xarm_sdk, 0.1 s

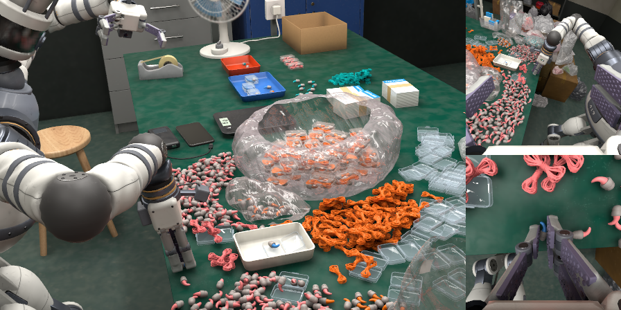R 307 -281 761, 15 -4 -99, -22 -98 0, 9. L 355 129 1082, -9 -96 -27, -96 1 28, 120. Camera 105 -1182 1410, 30 85 -43, 93 -36 -7
right.set_servo_cartesian([306.9, -280.9, 760.7, 179.8, -9.2, -12.4])
right.set_gripper_position(64)
left.set_servo_cartesian([355.0, 129.0, 1082.3, 133.4, -67.3, -46.3])
left.set_gripper_position(850)

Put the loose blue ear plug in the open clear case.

right.set_servo_cartesian([312.7, -282.8, 773.6, 179.9, -10.7, -12.5])
right.set_gripper_position(60)
left.set_servo_cartesian([355.0, 129.0, 1082.2, 133.5, -67.3, -46.4])
